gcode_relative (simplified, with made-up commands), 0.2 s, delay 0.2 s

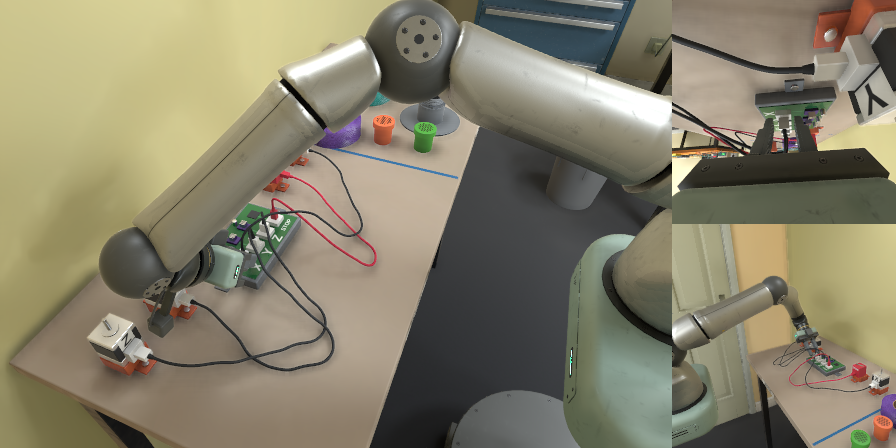R 621 113 48, 0 -71 -70, 100 -1 0, 29. Camera 300 488 578, 28 -66 -70, -92 -38 -1

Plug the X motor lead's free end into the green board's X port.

G91 G1 X-0.9 Y11.9 Z22.7
